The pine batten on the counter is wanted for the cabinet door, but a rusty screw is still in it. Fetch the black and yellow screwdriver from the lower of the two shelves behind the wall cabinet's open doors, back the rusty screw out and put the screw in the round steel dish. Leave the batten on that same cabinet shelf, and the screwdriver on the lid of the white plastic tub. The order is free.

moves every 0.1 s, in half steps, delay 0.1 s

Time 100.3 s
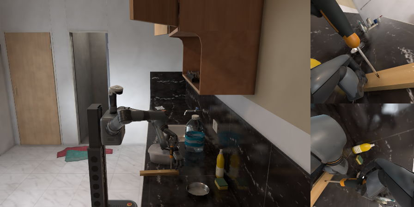C514 R530689661488585448598501478018t519530622i525565625m506565625r486543556e453619631 L542735663502597477453521586000t524456581i523460620m506456575r487460567e488661766

R511502494499610501500e584510577
R508504491500610503500e572528563
R508504488500608503500
R505504488500604503500e549536545
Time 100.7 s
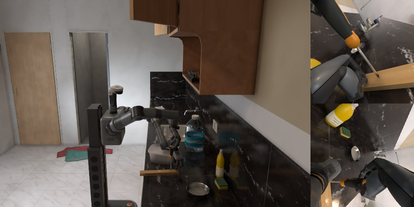C514 R531689661450584479540501408018t520530622i525564624m506564625r486543556e474622650 L542735663502597477453521586000t524457581i523461620m506456575r487460567e488661766

R502504489500586503500e532514545
R501504490499562501500t506541478i498480492e519498542 Li500498501
R503508494500534500500e508498524
R503514497501508499500e503500506
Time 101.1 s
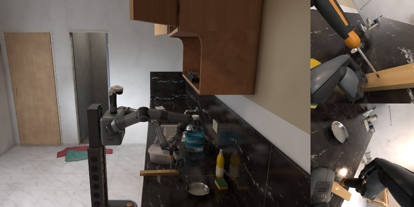C514 R531689660446584507487500401018t519530623i525564624m506564625r486543556e479624657 L542735663502597477453521586000t524457581i523461620m506456575r487460567e488661766

R501514499501478499500e493488499 Li500498501
R500514500503448500500 Li500498501
R499514504503418500500
R497516506501396499500
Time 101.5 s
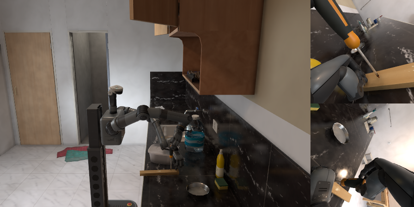C514 R531689660446584496507500400018t520530623i525564624m506564624r486543556e475618658 L541735663502597477453521586000t524457581i523460620m506456575r487460567e488661766

R495516506501384499500e440464442 Li500498501
R492516503501380501500e431488412
R492516500501380501500t501539480i498477491e422512390
R491514498501380499500
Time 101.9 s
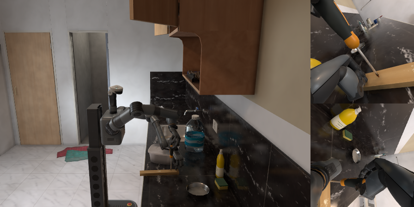C514 R531689661462584461572500431018t523531622i525566624m506564625r486543556e465613648 L541735663502597477453522586000t524456581i523459621m506456575r487460567e488661766

R490514496501378499500
R489514498500382500500
R490512496500402500500
R494512495501430499500
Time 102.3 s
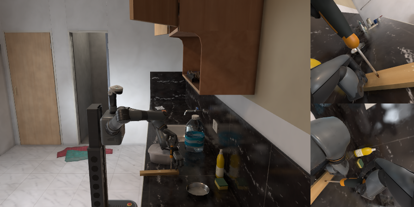C514 R530689661504584446600501509018t522531622i525566624m506565625r486543556e443621625 L541735663502597477453521586000t524456581i523460621m506456575r487460567e488661766

R500506497501470499500
R503502500500504500500
R504502504500510500500
hold
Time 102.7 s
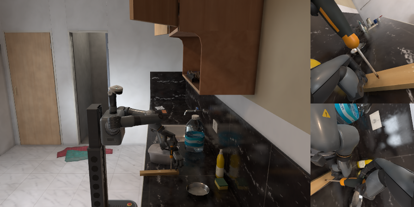C514 R530689661516585449595501531018t522531622i525566624m506565625r486543556e436627619 L541735663502597477453521586000t524456581i523459621m506456575r487460567e488661766

R501502501
hold
R501502501500500500500
R504502504500520500500
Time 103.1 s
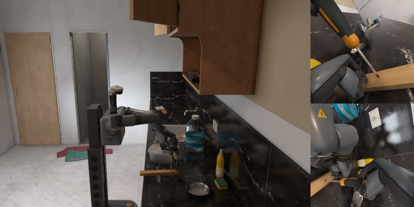C514 R530689661516585449595500531018t521531622i525566624m506565625r486543556e436626619 L541735663502597477453521586000t524456581i523459621m506456575r487460567e488661766

R507502504499546501500
R511502502499576501500
R513502501499598501500
R514502499499608501500t505540479i498479492
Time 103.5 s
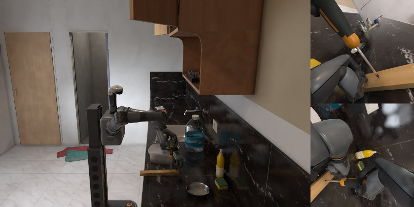C514 R530689661498585447600501497018t520530622i525565624m506565625r486543556e447620627 L541735663502597477453521586000t524456581i523459621m506456575r487460567e488661766

R513502498499610501500
R511502494499610501500
R509502490499608501500
R508502488499608501500
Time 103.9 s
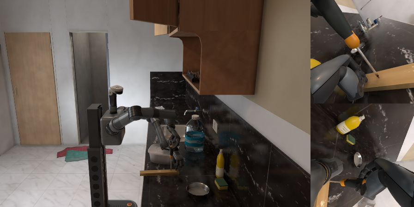C514 R531689661459584465566501425018t520530622i525565624m506565625r486543556e468618645 L541735663502597477453521586000t524456581i523459621m506456575r487460567e488661766

R505504488500606503500e547532546
R502504491500586503500e532512548
R501504493500562500500e517496543
R503508494499534499500
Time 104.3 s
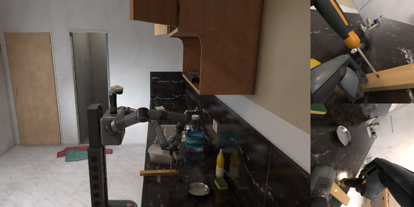C514 R531689660445584502497500400018t520530622i525565624m506565625r486543556e478624655 L542735663502597477453521586000t524456581i523460621m506456575r487460567e488661766

R504514496501506499500t506541478
R501514499503476500500 Li500499500
R501514501501450499500
R500514506501418499500e467454491
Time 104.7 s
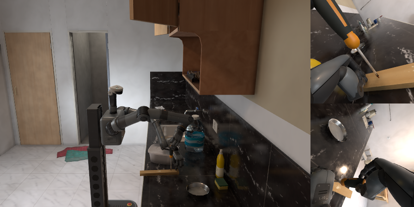C514 R531689660446584503494500400018t520530622i525565624m506564625r486543556e478621658 L541735663502597477453521586000t524456581i523459621m506456575r487460567e488661766

R497516506503394500500e451446474
R495516506501384501500e440462442
R492516503501380499500t504540479e431488412 Li500501500
R492516500501378499500t500539480i498477491e420512389
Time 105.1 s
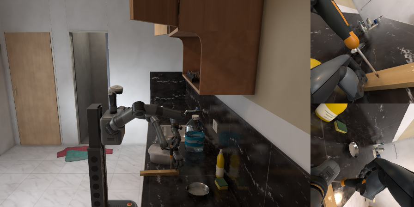C514 R531689661458584466564501423018t523531622i525566624m506564625r486543556e465613648 L541735663502597477453522586000t524456581i523457621m506456575r487460567e488661766

R490514499501380499500e407526385 Li500502499
R490514496500380500500e391538389 Li500504498
R489514498500384500500
R489512498500404500500
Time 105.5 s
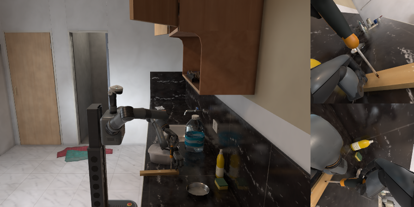C514 R530689661494584447599501489018t521531622i525566624m506565625r486543556e450617630 L541735663502597477453522586000t524456581i523459621m506456575r487460567e488661766

R493512496501430499500
R501506499500470500500 Li500503499
R504502501500504500500
R504500504500508500500 L501508501i500502499
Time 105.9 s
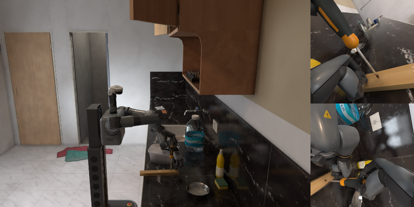C514 R529689661518585450594500534018t521531622i525566624m506565625r486543556e435627619 L541735662502597477453521586000t524457581i523461620m506456575r487460567e488661766

hold
Li500501499
Rt503539480
R501500501500504500500
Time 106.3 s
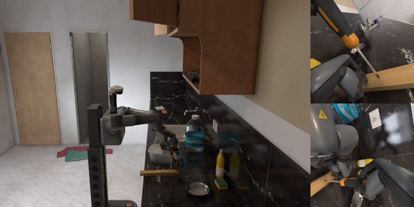C514 R530689661517585449595500532018t521531622i525566624m506565625r486543556e435626619 L542735662502597477453521586000t524457581i523461620m506456575r487460567e488661766

R504502504500522500500
R507502504499546501500
R509502502499576501500
R511504502499598501500
